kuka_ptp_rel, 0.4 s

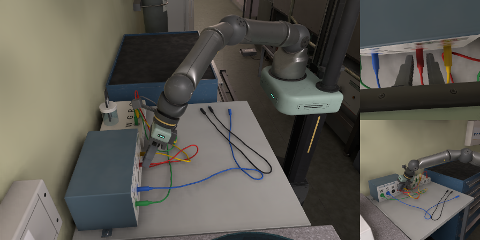R joints -25 70 50 47 112 -53 -107, 662 529 62, 45 23 -86, 0 -97 -26, 20. Torso joints 534. Camera 589 1093 587, -4 -82 -57, -100 7 -3

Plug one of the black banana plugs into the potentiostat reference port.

PTP_REL {A1 2.52, A2 -7.81, A3 -1.42, A4 11.03, A5 -0.32, A6 -2.30, A7 11.01}
